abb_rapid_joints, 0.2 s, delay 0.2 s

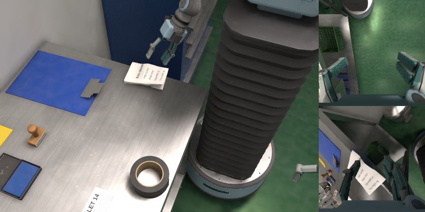R joints -60 35 139 -16 -66 2, 141 -374 29, 40 -37 -84, -47 70 -53, 61. L joints 66 0 45 0 -112 0, 551 212 195, 0 0 -100, 0 100 0, 120. Torso joints 487. Camera 965 -44 938, -54 -21 -81, -37 93 0
T_ROB_R: MoveAbsJ [-59.8,35.3,138.6,-16.2,-66.2,2.3], vmax, fine, tool0;
T_ROB_R: g_MoveTo 61.4;
T_ROB_L: MoveAbsJ [66.3,0.0,45.2,0.0,-111.6,-0.1], vmax, fine, tool0;
T_ROB_L: g_MoveTo 120.0;
Set_torso [486.6];

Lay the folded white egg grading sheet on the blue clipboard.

T_ROB_R: MoveAbsJ [-62.2,10.2,126.8,-52.9,-39.5,-2.5], vmax, fine, tool0;
T_ROB_R: g_MoveTo 48.1;
T_ROB_L: MoveAbsJ [66.2,0.0,45.4,0.0,-111.6,-0.1], vmax, fine, tool0;
